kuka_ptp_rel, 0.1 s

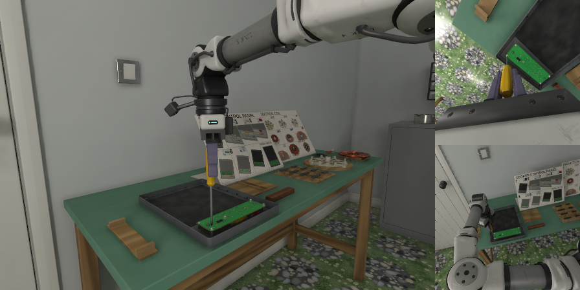R joints -66 104 93 102 76 84 -62, 729 123 163, 0 -1 -100, 45 -89 1, 19. Torso joints 606. Base. Camera 529 595 299, 36 -92 -16, -93 -37 -2

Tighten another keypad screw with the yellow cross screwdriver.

PTP_REL {A1 -0.03, A2 1.06, A3 0.80, A4 0.35, A5 -0.58, A6 -1.39, A7 -12.36}
GRIP(9.3)
